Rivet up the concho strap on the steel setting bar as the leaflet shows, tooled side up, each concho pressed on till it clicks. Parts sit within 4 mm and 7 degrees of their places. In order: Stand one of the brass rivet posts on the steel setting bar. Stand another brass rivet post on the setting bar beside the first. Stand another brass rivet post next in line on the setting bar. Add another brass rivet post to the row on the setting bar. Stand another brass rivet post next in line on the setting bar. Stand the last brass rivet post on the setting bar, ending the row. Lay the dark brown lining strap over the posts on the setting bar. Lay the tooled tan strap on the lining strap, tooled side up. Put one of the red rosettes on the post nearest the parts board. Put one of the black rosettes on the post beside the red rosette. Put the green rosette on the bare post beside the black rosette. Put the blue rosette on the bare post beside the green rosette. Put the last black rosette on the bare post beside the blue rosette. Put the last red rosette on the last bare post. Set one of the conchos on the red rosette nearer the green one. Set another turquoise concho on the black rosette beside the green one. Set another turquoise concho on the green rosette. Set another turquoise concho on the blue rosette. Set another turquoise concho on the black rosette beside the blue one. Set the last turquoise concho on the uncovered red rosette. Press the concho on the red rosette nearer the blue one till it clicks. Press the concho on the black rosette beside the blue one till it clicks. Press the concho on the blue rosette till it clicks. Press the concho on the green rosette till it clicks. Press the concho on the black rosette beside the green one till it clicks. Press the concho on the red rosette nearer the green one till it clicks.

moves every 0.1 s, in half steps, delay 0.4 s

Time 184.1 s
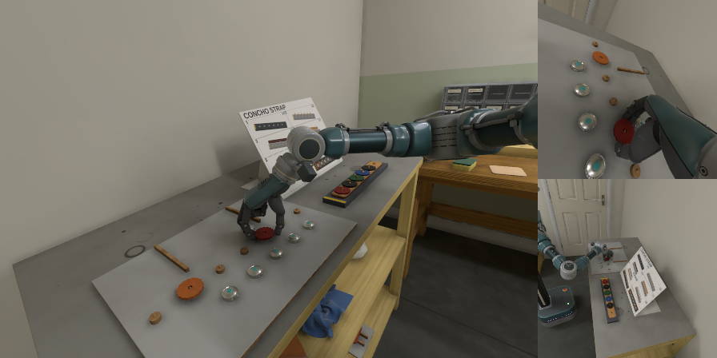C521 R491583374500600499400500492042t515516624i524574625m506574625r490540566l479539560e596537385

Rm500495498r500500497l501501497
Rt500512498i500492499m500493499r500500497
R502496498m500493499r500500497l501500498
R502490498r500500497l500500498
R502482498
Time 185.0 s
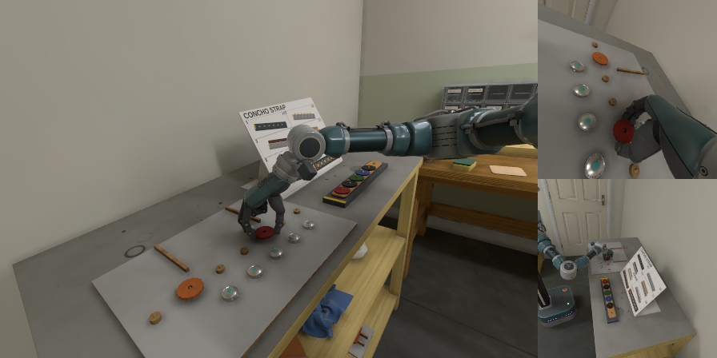C521 R491582374500600499400500492040t515518624i524573626m506573626r491540560l479540554e596537385

R548464544500506500500
R567478564500512500500t501513498r499501499l500501499
R579490574500518500500
R581496574500522500500
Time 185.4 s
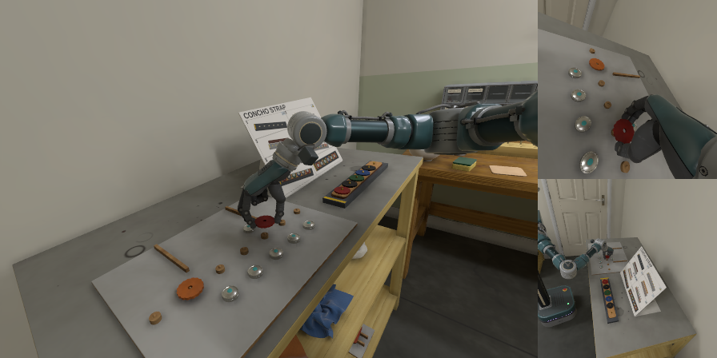C521 R492574376499600499400499492040t515518624i524573626m506573626r491540557l479540552e597535386

R579500574500524498500r500502499
R577500574500524498500
R577500576500524500500
R579500574500524500500
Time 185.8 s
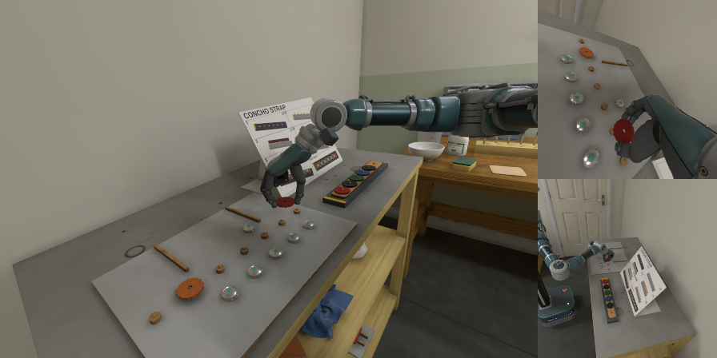C521 R506570389499600500400499501040t515518624i524573626m506573626r490541556l478541551e610526386

R581500574500524498500
R579500574500524498500
R579500576500524500500
R579498576502524500500e528466482
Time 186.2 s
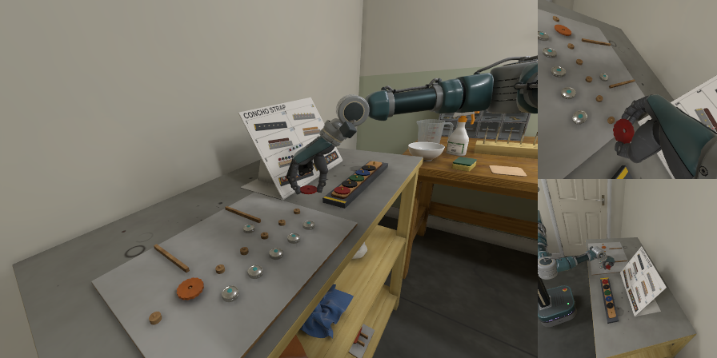C521 R523570405500600500402500518040t515518624i524573626m506573626r490543556l478541551e625514383

R581498574502526500500e526474482
R579498574500526500500e517480488
R579500574500524498500
R577500574500524498500
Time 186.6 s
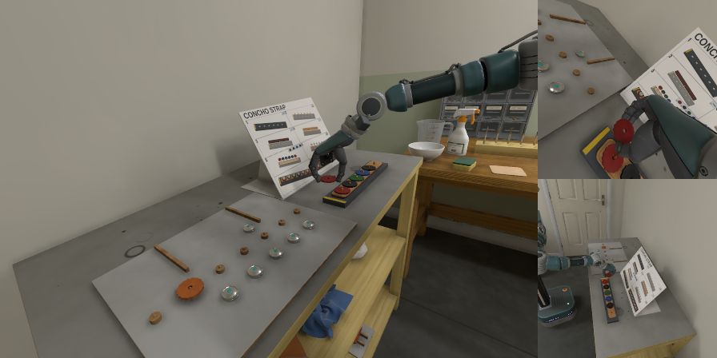C521 R540570422500600499406500535040t515518624i524573626m506573626r490543556l478541551e633502379

R579500574502524498500t502512498i498493498
R579498574502522500500
R579498574502518500500
R577498574500512500500
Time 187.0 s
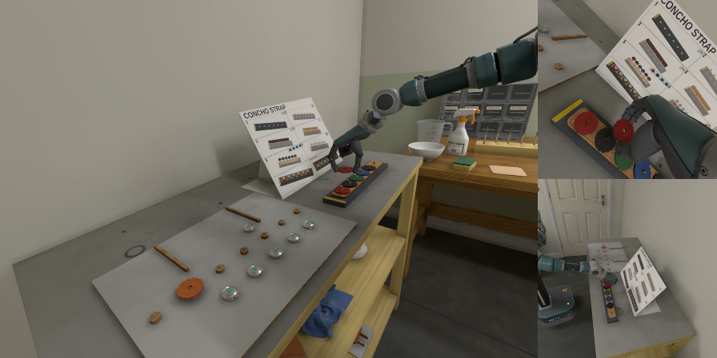C521 R556570438501600499414501551040t515518624i524573626m506573626r490543556l478541551e637497376

R577502574500506500500
R574504571
R563510560
R549516546
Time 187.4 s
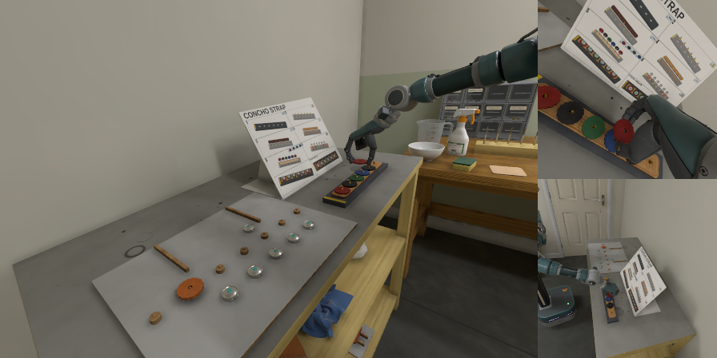C521 R573570454501600500423501563040t516517624i523572625m506572625r490543556l478541551e638496375

R530520528
R518522514
R508518503
R502512500t500513498i500494499
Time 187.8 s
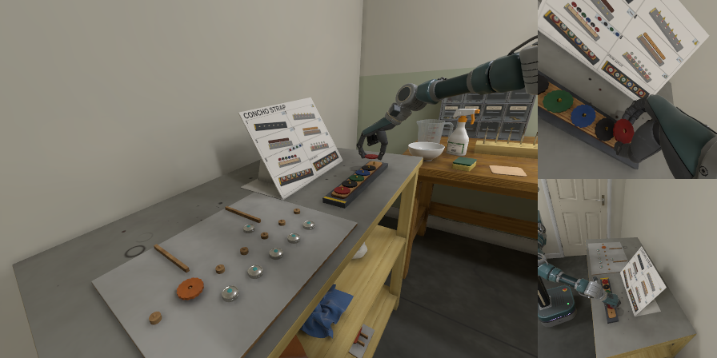C521 R588572468500600499424501565040t516517624i523572625m506572625r490543556l478541551e635503378

hold
R499502496
hold
hold
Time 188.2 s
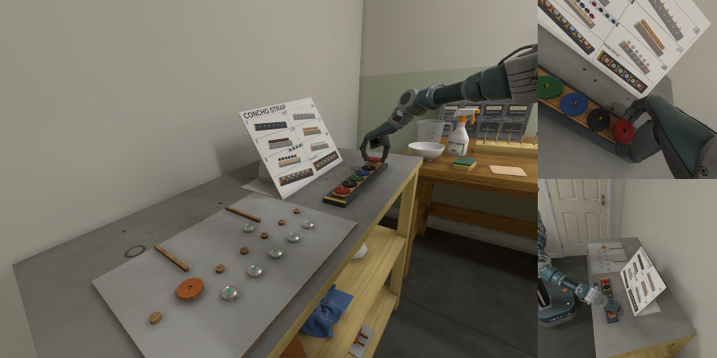C521 R591576471501600500424501565040t516517624i523572625m506572625r490543556l478541551e631507380

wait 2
R502498498
hold
R502500498
R502502498
R499504496
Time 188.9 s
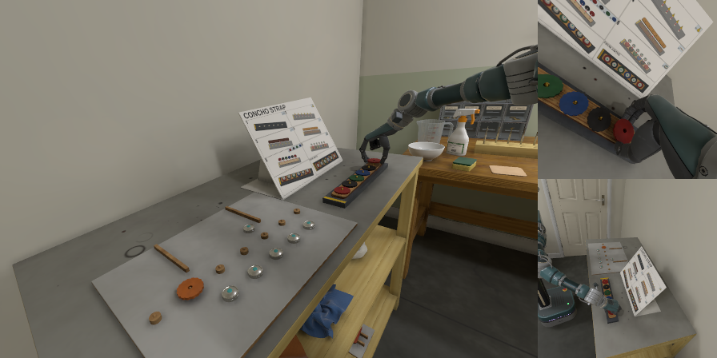C521 R591577471501600500424501565040t516518624i524572625m506572625r490543556l478541551e631508381

R499506496
R499504496
R501502496
R501500496
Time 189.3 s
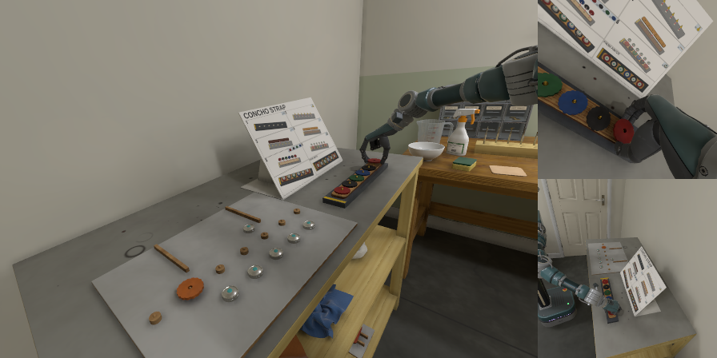C521 R592578472501600500424501565040t516518624i524572625m506572625r490543556l478541551e630508381

hold
R499500496t499513498
hold
hold
